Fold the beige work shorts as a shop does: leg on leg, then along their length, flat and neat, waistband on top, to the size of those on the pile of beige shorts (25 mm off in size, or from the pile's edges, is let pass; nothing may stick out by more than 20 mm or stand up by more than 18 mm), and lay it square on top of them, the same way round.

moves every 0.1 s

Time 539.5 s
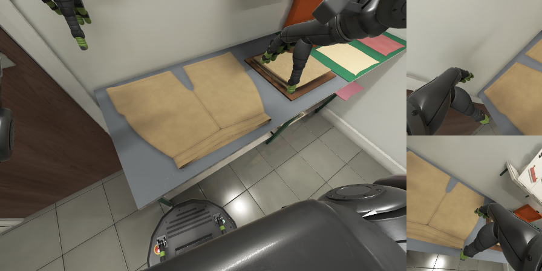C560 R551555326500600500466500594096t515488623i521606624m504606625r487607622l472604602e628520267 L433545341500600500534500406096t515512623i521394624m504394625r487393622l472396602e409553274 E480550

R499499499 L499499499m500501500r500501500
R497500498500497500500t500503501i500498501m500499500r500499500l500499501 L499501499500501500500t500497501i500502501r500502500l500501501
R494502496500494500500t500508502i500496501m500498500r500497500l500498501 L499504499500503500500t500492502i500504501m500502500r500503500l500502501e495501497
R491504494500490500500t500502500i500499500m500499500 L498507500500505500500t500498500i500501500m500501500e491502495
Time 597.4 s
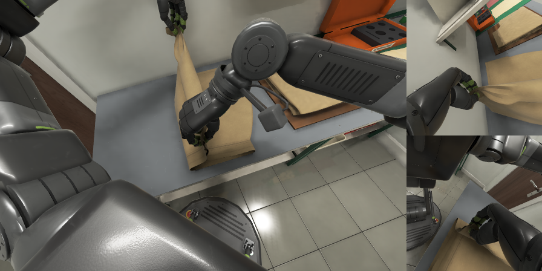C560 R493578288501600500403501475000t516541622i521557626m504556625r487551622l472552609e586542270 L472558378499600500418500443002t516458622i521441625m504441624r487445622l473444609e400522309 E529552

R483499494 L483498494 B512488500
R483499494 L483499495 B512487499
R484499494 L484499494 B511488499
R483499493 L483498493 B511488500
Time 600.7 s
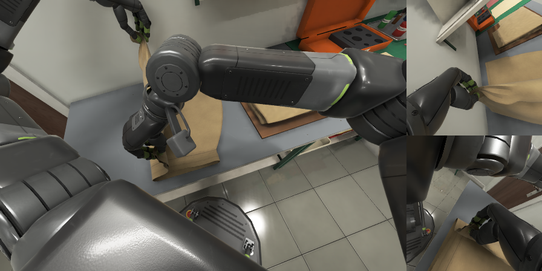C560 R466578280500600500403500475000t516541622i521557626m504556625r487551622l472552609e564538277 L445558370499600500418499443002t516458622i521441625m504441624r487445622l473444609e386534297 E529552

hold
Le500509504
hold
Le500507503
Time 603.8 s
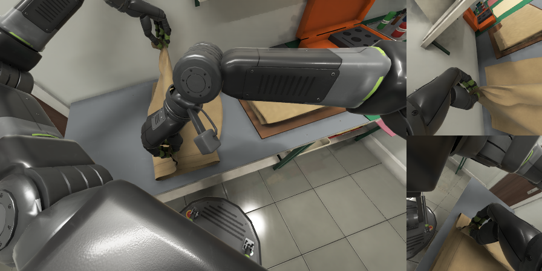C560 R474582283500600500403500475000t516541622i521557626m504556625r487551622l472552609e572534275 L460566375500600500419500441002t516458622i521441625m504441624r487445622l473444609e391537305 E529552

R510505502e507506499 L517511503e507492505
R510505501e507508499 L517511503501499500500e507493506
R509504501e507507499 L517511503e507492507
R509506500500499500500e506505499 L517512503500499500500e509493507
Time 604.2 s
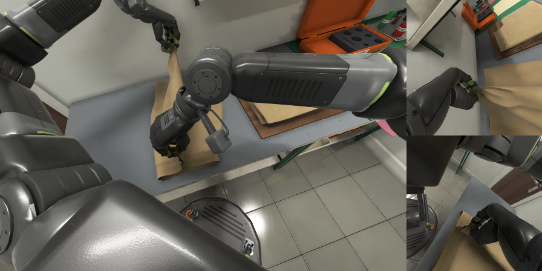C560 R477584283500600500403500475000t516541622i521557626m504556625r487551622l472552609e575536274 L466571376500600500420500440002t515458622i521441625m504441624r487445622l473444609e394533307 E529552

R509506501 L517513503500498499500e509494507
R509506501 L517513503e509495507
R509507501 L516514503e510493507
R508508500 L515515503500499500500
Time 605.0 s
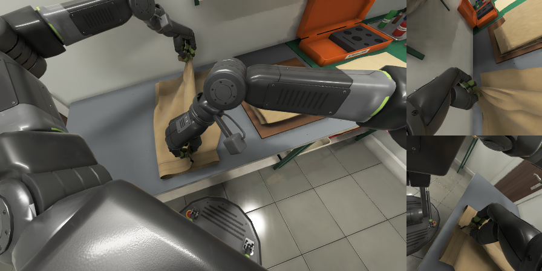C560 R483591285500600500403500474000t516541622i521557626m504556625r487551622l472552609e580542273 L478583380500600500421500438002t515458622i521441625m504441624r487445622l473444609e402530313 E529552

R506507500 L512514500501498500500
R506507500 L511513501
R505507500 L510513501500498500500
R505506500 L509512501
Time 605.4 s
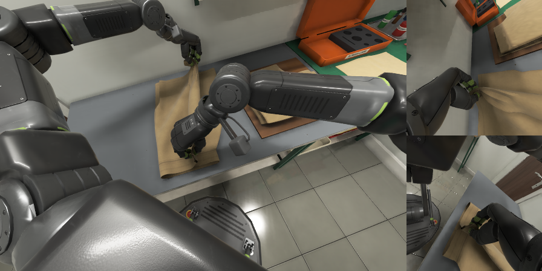C560 R485594286500600500403500474000t516541622i521557626m504556625r487551622l472552609e582544272 L482589381500600500423500436002t515458622i521441625m504441624r487445622l473444609e406528315 E529552

R504505500 L508511500500499500500
R504505500 L507510500
R504504499 L506509500500499500500e508495503
R503504499 L505508500e508494503
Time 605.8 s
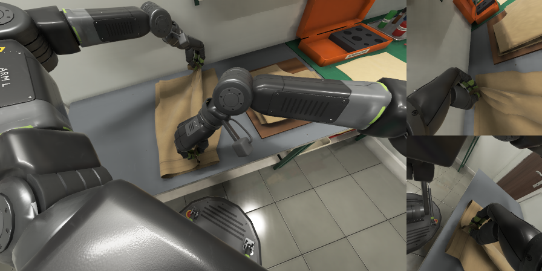C560 R487596286500600500403500474000t516541622i521557626m504556625r487551622l472552609e583545272 L485594381500600500424500435003t515458622i521441625m504440624r487445622l473444609e409528317 E529552

R502502499 L504503500501499500500
hold
hold
L500499498
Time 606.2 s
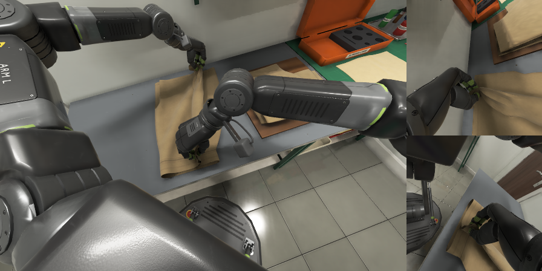C560 R487597286500600500403500474000t516541622i521557626m504556625r487551622l472552609e583546271 L486595381500600500424500435003t515458622i521441625m504440624r487445622l473444609e410526317 E529552

hold
hold
hold
R499497498 L498494498
R498496498 L495490497
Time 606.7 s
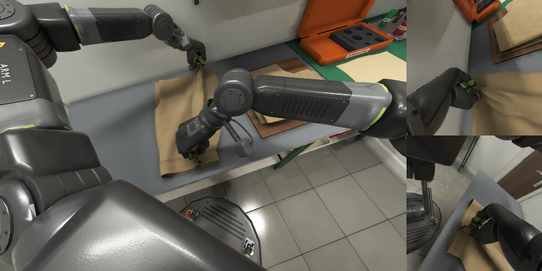C560 R487597286500600500403500474000t516541622i521557626m504556625r487551622l472552609e583546271 L486595381500600500424500435003t515458622i521441625m504440624r487445622l473444609e409526317 E529552

R496494497 L491486496
R495493497 L487484495500501500500
R493491497 L484480495
R492490496 L482478494499501500500
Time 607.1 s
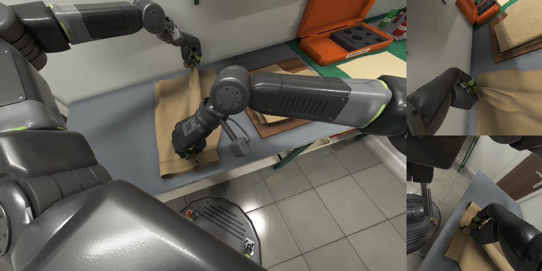C560 R485594285500600500403500474000t516541622i521557626m504556625r487551622l472552609e581544272 L481589380500600501424501435002t515458622i521441625m504440624r487445622l473444609e405526314 E529552

R491489496 L480475493500501500500
R491489496 L478474493500502500500
R490488496 L476473492
R489488495 L475472492500502501500
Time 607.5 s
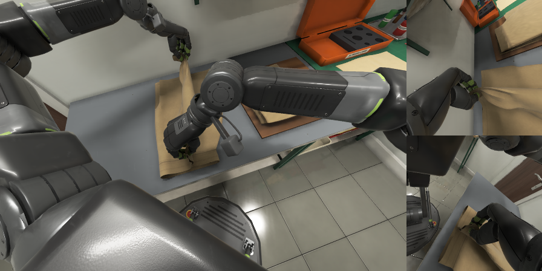C560 R481590284500600500403500474000t516541622i521557626m504556625r487551622l472552609e579542273 L472580378501600501422501437002t515458622i521441625m504440624r487445622l473444609e397526308 E529552

R488488495 L473470492500502501500
R489489495e489490503 L473471492499503500500
R489488495 L473472491499503500500
R488488495 L473472491500503500500
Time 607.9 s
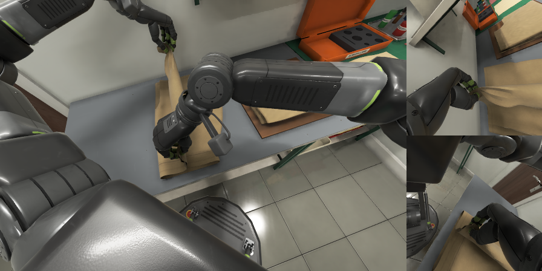C560 R477586283500600500403500474000t516541622i521557626m504556625r487551622l472552609e575538275 L461569375501600500420500440002t515458622i521441625m504440624r487445622l473444609e391529303 E529552

R488489495 L473474491500503501500
R489490496 L474478492500503501500
R490491496 L474481492500503500500
R491491497 L475484492500503500500
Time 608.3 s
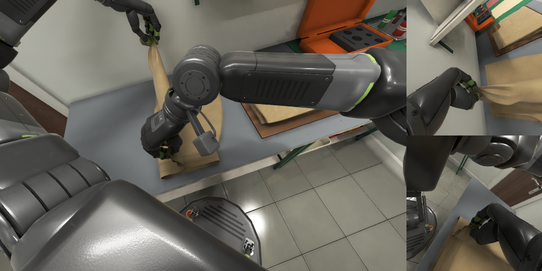C560 R472582282500600500403500474000t516541622i521557626m504556625r487551622l472552609e571536276 L450560372500600501418501443002t515458622i521441625m504441624r487445622l473444609e387532298 E529552

R492492496e492491501 L478487493500503500500
R493493497e493488500 L481489494499503501500
R495495497e495487499 L484492494499503501500
R497496498e496489499 L489493495
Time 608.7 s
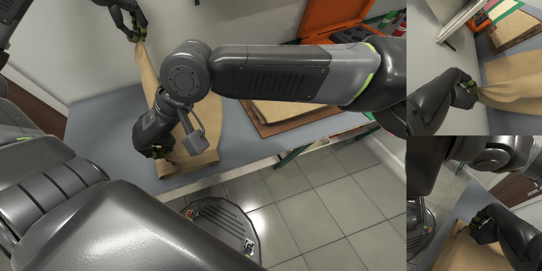C560 R469580281500600500403500474000t516541622i521557626m504556625r487551622l472552609e568532276 L442557370500600500415500447002t516458622i520441625m504441624r487445622l473444609e385534296 E529552

R499498498 L496498497
R502500499 L503502500
R504502500 L508506501
R506503500 L511508501
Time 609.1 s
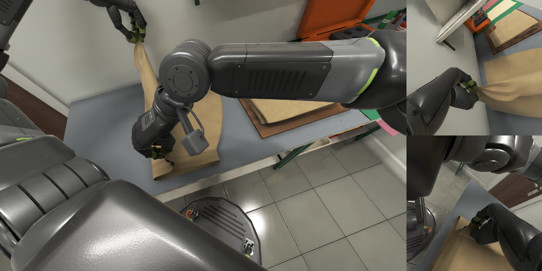C560 R469580281500600500403500474000t516541622i521557626m504556625r487551622l472552609e568531275 L442557370500600500415500447002t516458622i520441625m504441624r487445622l473444609e385534296 E529552

R506504500 L513510502
R507505500 L514512502
R508506500 L515514503
R509507500 L516515503
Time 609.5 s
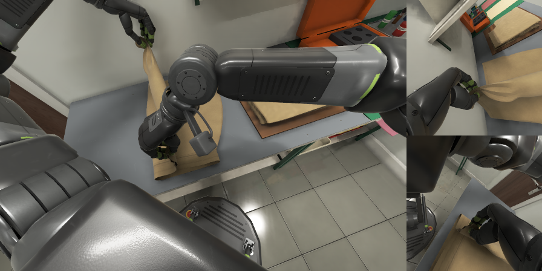C560 R472583282500600500403500474000t516541622i521557626m504556625r487551622l472552609e570532275 L447563371500600500415500447002t516458622i520441625m504441624r487445622l473444609e386533297 E529552

R509507501 L517516503
R509507501500500501500 L518517503
R509506501500500502500 L518517503
R509507501500500503500e511514498 L518517503
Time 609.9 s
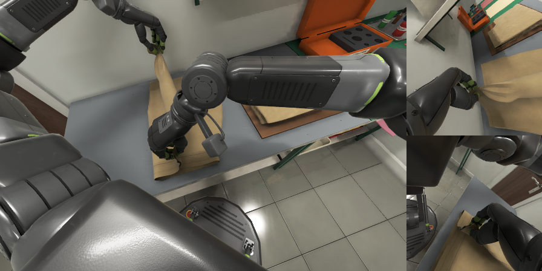C560 R475586283499600500403499474000t516541622i521557626m504556625r487551622l472552609e574535274 L454570373500600500415499447002t516458622i520441625m504441624r487445622l473444609e388531300 E529552

R509507501499500503500e510517498 L517516503e507501507
R509507501499500503500 L516516503
R509506501500500503500 L515516503
R508505501500500502500 L514514502
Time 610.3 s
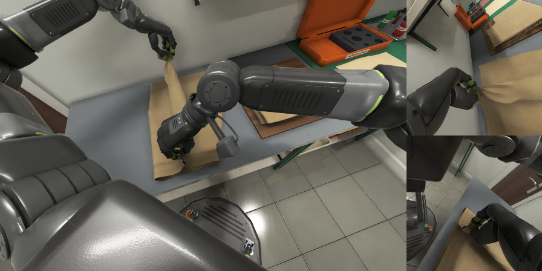C560 R478589284495600499403495474000t516541622i521557626m504556625r487551622l472552609e579541273 L461577375500600500415499447002t516458622i520441625m504441624r487445622l473444609e391531303 E529552

R507504501499500502500 L512512501
R506504500499500502500 L510510501
R505503500 L508508501
R503502500500500501500 L506505501
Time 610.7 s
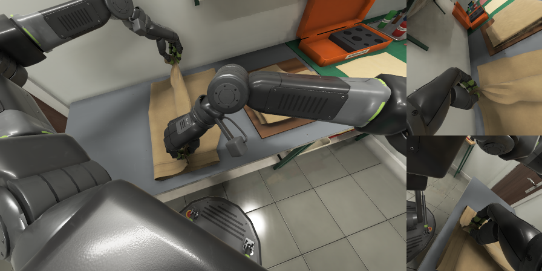C560 R481591284492600498404492475000t516541622i521557626m504556625r487551622l472552609e581544272 L465582376500600500415500447002t516458622i520441625m504441624r487445622l473444609e394530306 E529552

R502500499 L504502500
Rt501516494
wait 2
Ri499486495r500499500
R501500499 L501499499
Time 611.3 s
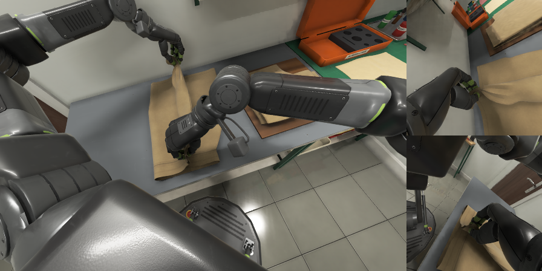C560 R481591284492600498404491475000t516542623i521557626m504556626r487551622l472552609e582545272 L466583376500600500415500447002t516458622i520441625m504441624r487445622l473444609e394530306 E529552

R504501500500500501500m500493497 L503500499
R506503501500500502500t501516493l500499500 L505502500
R508504501500500503500 L507503501
R508505501500500503500t501517493 L508503501500501500500
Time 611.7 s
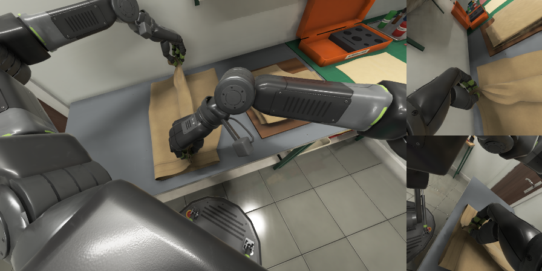C560 R483593285489599497404489475000t516541623i521557626m504556626r487550622l472552609e584547271 L467585377500600500415500447002t516458622i520441625m504441624r487445622l473444609e396530307 E529552

R509505501499500503500 L508504501
R509504501499500504500 L509504501
R508504501499500504500 L509505501
R508504501499500504500 L510505501501501500500
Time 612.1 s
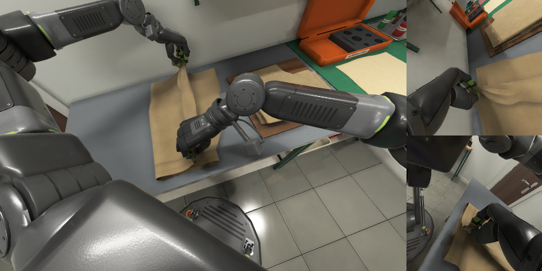C560 R486595286484599496405484475000t516542623i521557626m504556626r487550622l472551609e588552269 L471587378500600500415500448002t516458622i520441625m504441624r487445622l473444609e398529309 E529552

R507504501499500504500 L510506501
R507504501499500504500 L510506501
R506503500499500504500 L511507501499501501500
R506503500499500504500 L511507502
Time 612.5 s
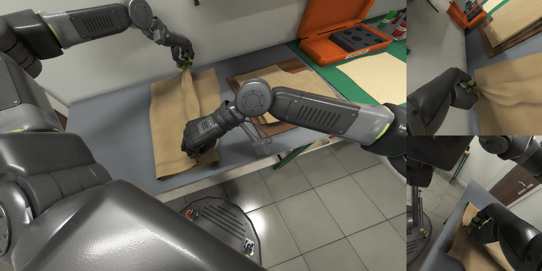C560 R488597287479598494406478475000t516542623i521557626m504556626r487550622l472551609e591557266 L475590379499600500414499449002t516458622i520441625m504441624r487445622l473444609e401528312 E529552

R506503500499500504500 L511507502499501502500
R506503500499500504500 L511508502499501503500
R505502500499500505500 L511508502499501503500
R505502500499500505500 L511508502499501503500
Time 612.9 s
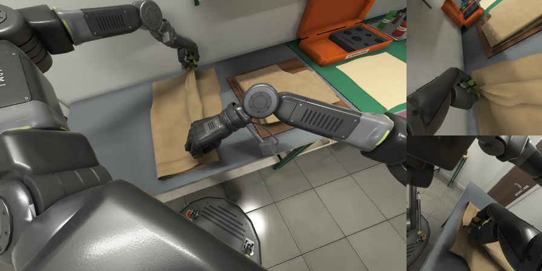C560 R490598287473596493407472476000t516542623i521557626m504556626r487550622l472551609e593562264 L479594380496600498413495451003t516458622i520441625m504441624r487445622l473444609e407528316 E529552

R505502500499500504500 L510507501499501503500
R506502500499500504500 L509506501498501503500
R506502500499500504500 L507507501498501503500
R505503500499500504500 L507506501498501503500
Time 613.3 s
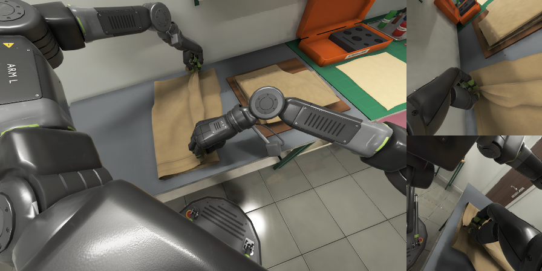C560 R492599288467594491409466476000t516542623i521557626m504556626r487550622l472551609e595566261 L482597381492600495413490452003t516458622i520441625m504441624r487445622l473444609e412527319 E529552

R504502501500500503500 L506506501499500503500
R504502500500500503500 L506505500499500503500
R504501500499500503500 L505504500499500503500
R503502499499500503500e502504497 L504503500499500503500
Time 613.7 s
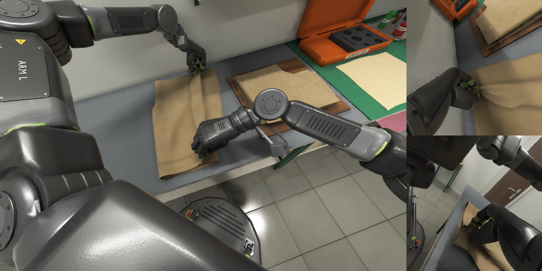C560 R493601288463592490411462476000t516542623i521557626m504556626r487550622l472551609e596570259 L484600382488599493413486453003t516458622i520441625m504441624r487445622l473444609e417527321 E529552

R503501500500500503500 L503503500499500503500
R502500500500500502500 L502502500499500502500
L502500499
hold
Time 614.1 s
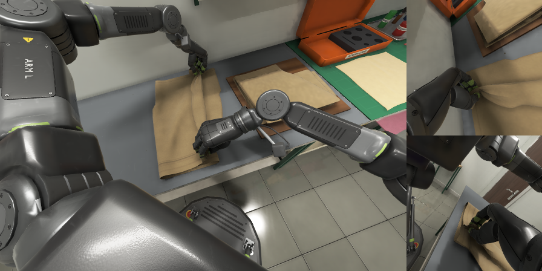C560 R494601288460591490412459477000t516542623i521557626m504556626r487550622l472551609e597571258 L485602382485598492414483453003t516458622i520441625m504441624r487445622l473444609e419527322 E529552

hold
hold
L501498499
L502498499501500499500t501486495
L502498500t501491497i500508498m500503499r500499500l500498500
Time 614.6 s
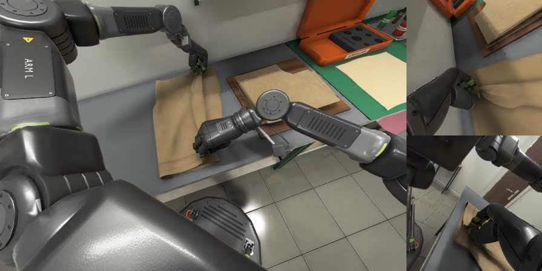C560 R494601288461591490412459477000t516542623i521557626m504556626r487550622l472551609e597571259 L485602382486599492413484453003t516458622i520441625m504441624r487445622l473444609e419527322 E529552

L502499500501500499500t500502500i500501499m500499500r500495500l500494500
L503499500501500499500t499510502i500497500m500497501r500492500l500493500
L503498499501500498500i500497500m500498501r500494500l500494500
L503498499t499513502i500493501m500494501r500493500l500493500
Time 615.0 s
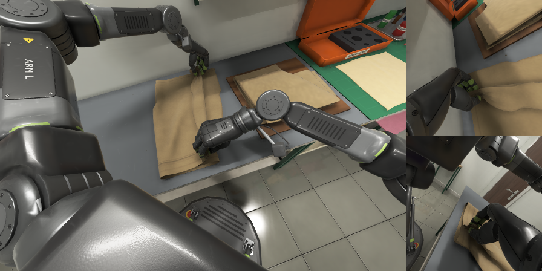C560 R494601288461591490412459477000t516542623i521557626m504556626r487550622l472551609e597571259 L486601382487599493413486453014t515467624i521438625m504438625r487437622l473436609e419527322 E529552

L502498499t500505500i500497500m500498500r500498500l500497500
L502499500501500499500t500507500i500494500m500494500r500494500l500494500
L502498500t500501500i500499500m500499500r500499500l500498500
L502499499501500498500t500506500i500494500m500494500r500494499l500493500
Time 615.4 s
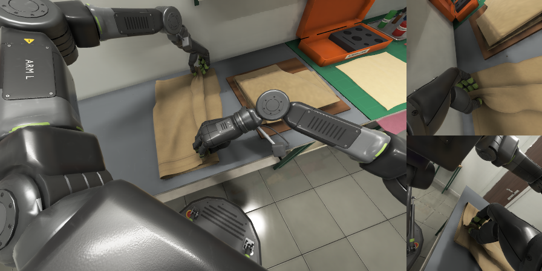C560 R494601288461591490412459477000t516542623i521557626m504556626r487550622l472551609e597571259 L487601383489599494413487452026t515474624i521433625m504433626r487433622l473431609e419528322 E529552

L503498499t500502500i500498500m500498500r500498499l500498500
Lt500507500i500493500m500493500r500493500l500493500
L503498500501500499500t501501500i500498500m500498500r500498500l500499500
Lt501506500i500493500m500493500r500493500l500494500
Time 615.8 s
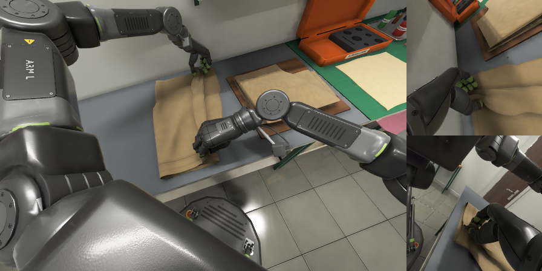C560 R494601288461591490412459477000t516542623i521557626m504556626r487550622l472551609e597571259 L488601383491599495413490452036t515479624i521428625m504428626r487427622l473425609e419528322 E529552

L502499499501500498500t500502500i500498500m500498500r500498500l500498500
L502499499t500507500i500493500m500493500r500493500l500493500
L503498499t500502500i500499500m500499500r500499500l500498500
L503497500501500499500t500507500i500494500m500494500r500494500l500494500
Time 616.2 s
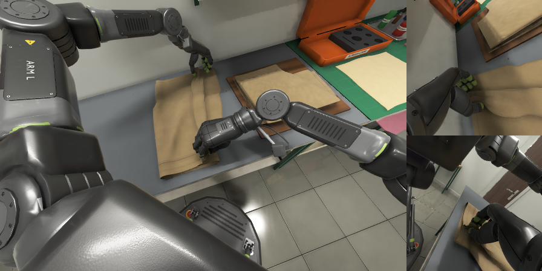C560 R494601288461591490412459477000t516542623i521557626m504556626r487550622l472551609e597571259 L489601383492600496413491452046t515484624i521423625m504422626r487422622l472420609e419528322 E529552

L503498500t500502500i500499500m500499500r500498500l500499500
L503499500501500498500t500507500i500493500m500493500r500493500l500494500e502497500
Lt500501500i500498500m500498500r501498500l500499500
L502498499501500499500t500506500i500493500m500493500r501494500l500494500
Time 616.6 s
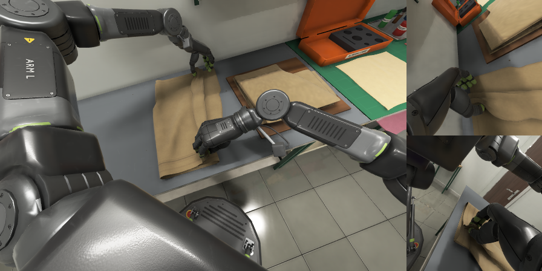C560 R494601288461591490412459477000t516542623i521557626m504556626r487550622l472551609e597571259 L490601384494600497412494452056t515489624i521417625m504417626r488417622l472415609e419527322 E529552

R501499498 L502498499501500499500t500507500i500493500m500493500r500493500l500494499
L502498499r500494500
hold
Ll500498499
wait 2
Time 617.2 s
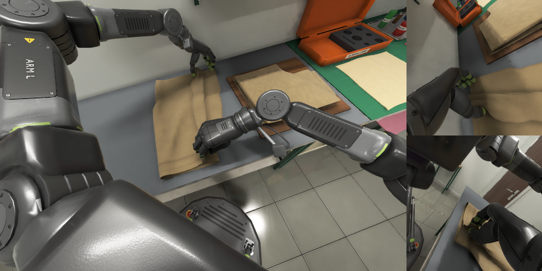C560 R494601288461591490412459477000t516542623i521557626m504556626r487550622l472551609e597571258 L490601384495600497412495452070t515496624i521411625m504411626r488410622l473412610e419527322 E529552

R501499499500500499500t501515494i499487495m500494497 L501499499i500501500m500501500
R502499500501500498500t500506498i499493497m500497498r500504500l500504500 L501500499501499499500i501500500m500500499r500501500l499498499
R502498500501500498500t499495501i500500499m500502499r500508500l500507500 L502500499501499498500t501495500i500502500m500501499r500505500l499502500
R502498499501500498500t499494501i500501499 L502500499501499498500t500498500m500501500r500501500l499498499
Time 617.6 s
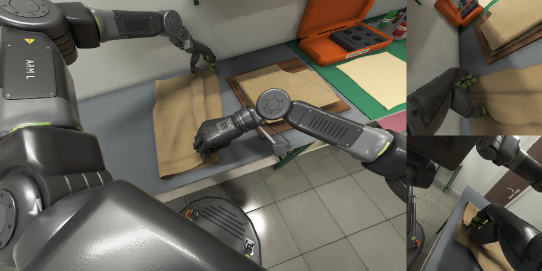C560 R494601288463592490411461476003t516539623i521557625m504557625r487555622l472556609e597570259 L491602384497600498413497451067t515493624i521412625m504411625r488413622l473416610e419528322 E529552

R502499499501500497500t499488502i500507500m500507500r500510500l500507500 L503500499501499498500t500496500i500503500m500502500r500505500l499501499
R502499499t500493501i500504500m500503500r500504500l501506500 L503500498501499498500t500500499i500501500m500500501r500499500l499495499
R501498499500500498500t500492500i500507500m500507500r500508500l500509500 L503500498501499498500t500501500m500501500l500496499
R502498500501500498500t500499500i500501500m500502500r500502500l500505500 L503500499502499498500t500501500r500498500l500495498
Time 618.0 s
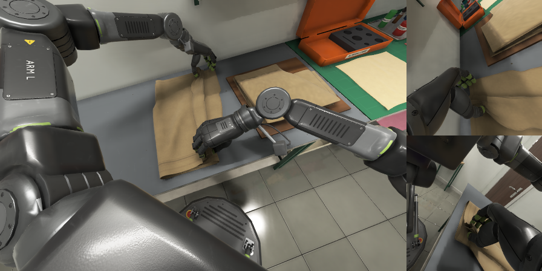C560 R495601289466593491410465476019t515530624i521564625m504563625r487564622l472565609e597568259 L492602384500600500413500450065t515493624i521413625m504412625r488413622l473413610e418528322 E529552

R502498500501500497500t500494500i500506500m500507500r500507500l500508500 L504499500502499498500l500497499
R502499499501500497500t500498500i500502500m500502500r500502500l500503500 L505499499501499498500t500499500i500501500m500501500r500501500l500499499
R501499499t500493500i500507500m500507500r500507500l500507500 L505499499501499498500l499499500
R502499499501500498500 L505499499502499498500i499500500r500502500
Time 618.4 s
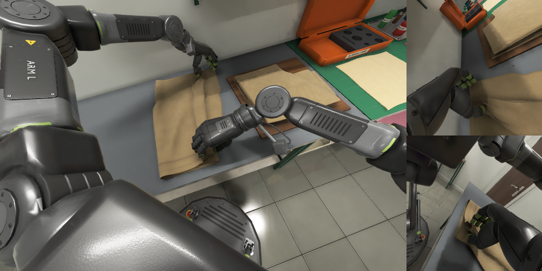C560 R496601289469595492408468476029t515525624i521569625m504569625r487569622l472572609e597566260 L494602385503600502414503449064t515493624i521414625m504413625r488414622l473414610e418528322 E529552

R503498500501500497500 L506498500502499498500t500499500i500501500m500501500r500501500l499497499
R504499500 L507498500501499498500i500501500m501500500r500501500l500498499
R505500501501500498500 L507498500501499498500t500494500i500503500m500501500r500505500l500504499
R506500501501500497500 L508498501501499498500t500498500i500501500m500502500r500501500l500498499
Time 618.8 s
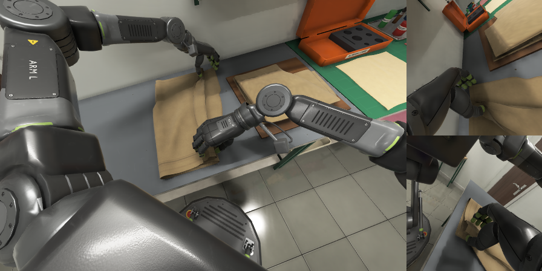C560 R498601290472596493407471475034t515522625i521571625m504572625r487572622l472574609e597564260 L496602385505600503415506448060t515490624i521416625m504414625r488417622l473416610e419528323 E529552

R506499501501500497500 L509498501502499498500t500496500i500502500r500504500l499502499
R506499500500500497500 L509498501502499498500t500501500i500501500m500502500r500498500l500498499
R507499501501500497500 L509498501502500498500
R508499501501500497500 L509497501501499497500t500501500m500501500r500498500l500499500
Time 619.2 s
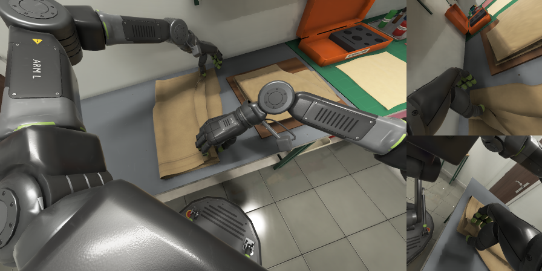C560 R500601291476597494406476475034t515522625i521571625m504572625r487572622l472574609e598562260 L500602386508600506416510447058t515490624i521417625m504416625r488416622l473414609e421529323 E529552

R508499501501500497500 L509498501501499498500
R508499502501500497500 L508498501501499498500t500499500r500502500l500502500
R508499502501500496500 L508498501i500501500m500501500r500501500l500501500
R508499502501500496500 L508498501501499499500i501500500m500501500r500502500l500501500
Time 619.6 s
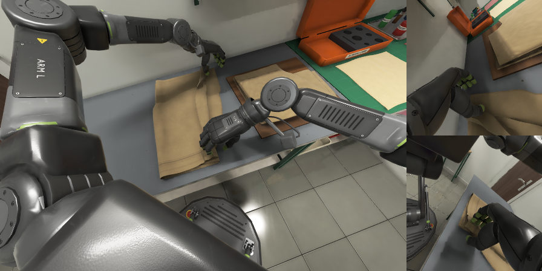C560 R503601292481598495405480475034t515522625i521571625m504572625r487572622l472574609e599560260 L503602387511599506417512446058t515490624i521417625m504417625r488417622l473415609e423529324 E529552

R508499502501500497500 L508498501501499499500t500495500i500502500m500501500r500505500l500505500
R509499502501500498500e503494499 L508498501501499499500t500499500i500501500r500501500l500501500
R509499502 L508498501501499499500t500495500i500503500m500502500r500504500l500504500
R509499502500500499500 L508498500501499499500t500500501i500501500m500501500r500499500l500498500
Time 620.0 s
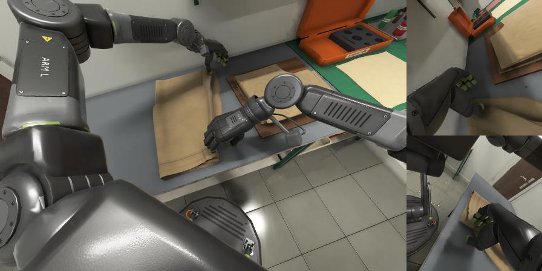C560 R507601293484599496405483475035t515522625i521572625m504572625r487572622l472574609e600558260 L507602388512599508418514445052t515486624i521419625m504418625r488420622l472419609e425528325 E529552

R509499502500500499500 L507498500t500501500m500501500r500499500
R509498502 L507498501501500499500t500501500m500501500l500498500
R509498502501500499500 L507498501501499499500
R509498501 L507498501501499499500r500501500l500501500
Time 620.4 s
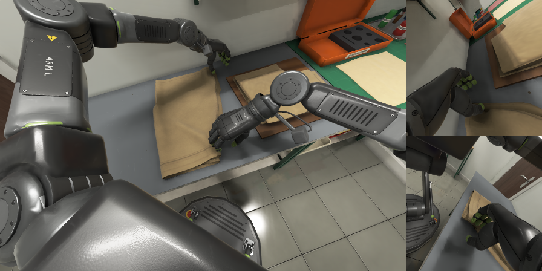C560 R510601294485599496405485475035t515522625i521572625m504572625r487572622l472574609e601558259 L509602389513599509418516444053t515487624i521419625m504419625r488419622l472417609e427528326 E529552

R509498501500500499500 L507498500i500501500m500501500r500501500
R508498501500500499500 L506498500501500499500i500501500
R507498502 L506498500t500495500i500503500m500501500
R506499501 L505498500501499499500t500499500i500501500
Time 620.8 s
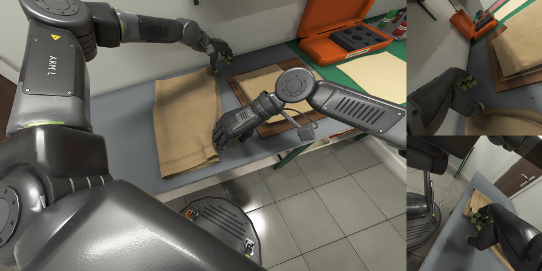C560 R513601295486599497404486475035t515522625i521572625m504572625r487572622l472574609e602557258 L512601390514599510419517444049t515485625i521421625m504420625r488420622l472418609e429528326 E529552

R505499500
hold
hold
hold
R500496499500500498500 L500496498499500501500
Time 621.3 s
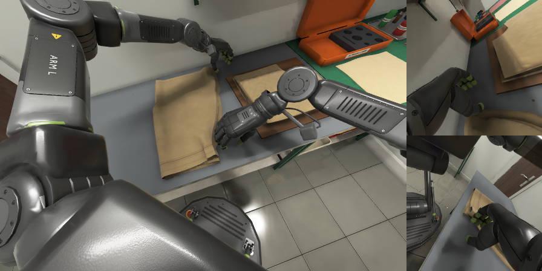C560 R514601295486599496404486475035t515522625i521572625m504572625r487572622l472574609e603557257 L512601390514598510419518444050t515486624i521421625m504420625r488420622l472418609e430528326 E529552

R500492499501500497500 L498493498499501502500
R499490499 L497491498499501502500
R499490498501500498500 L496491498499500502500
R499490498501500497500 L497491498498500503500
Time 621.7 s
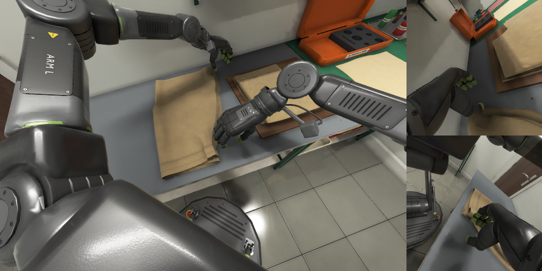C560 R514598295489599497404489475035t515522625i521572625m504572625r487572622l472574609e602554258 L511599390512599508418515444050t515486624i521421625m504420625r488420622l472418609e429527326 E529552

R500490498501500497500 L496492497498501503500
R500490498501500497500e498487503 L496493497499501503500
R499491498501500497500 L494494497499501503500
R498492498501500497500 L494495497498501503500
